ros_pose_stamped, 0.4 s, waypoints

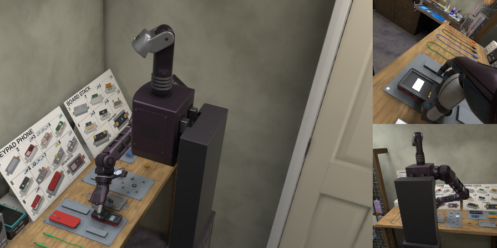R 234 23 890, -24 0 -97, -2 100 0, 39, tips 13 4 97, 12 74 97, 5 37 63, -8 33 56, -18 33 50. Base. Camera -373 1086 2077, 25 -81 -53, -93 -34 9
pose: {position: {x: 0.2339, y: 0.0227, z: 0.8904}, orientation: {x: 0.010, y: -0.993, z: -0.001, w: 0.121}}
gripper: {position: 0.0389}
thumb: {thumb_x: 0.0126, thumb_y: 0.0038, thumb_z: 0.0967}
index: {index_x: 0.0125, index_y: 0.0739, index_z: 0.0966}
middle: {middle_x: 0.0049, middle_y: 0.0368, middle_z: 0.0628}
ring: {ring_x: -0.0084, ring_y: 0.0334, ring_z: 0.0555}
little: {little_x: -0.0178, little_y: 0.0333, little_z: 0.0496}
base: {forward: 0.0000, left: 0.0000, turn_left: 0.000}

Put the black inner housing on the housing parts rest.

pose: {position: {x: 0.2317, y: 0.0223, z: 0.8749}, orientation: {x: 0.016, y: -0.993, z: -0.001, w: 0.121}}
gripper: {position: 0.0362}
thumb: {thumb_x: 0.0126, thumb_y: 0.0058, thumb_z: 0.0947}
index: {index_x: 0.0125, index_y: 0.0729, index_z: 0.0956}
middle: {middle_x: 0.0049, middle_y: 0.0368, middle_z: 0.0618}
ring: {ring_x: -0.0084, ring_y: 0.0344, ring_z: 0.0555}
little: {little_x: -0.0176, little_y: 0.0334, little_z: 0.0497}
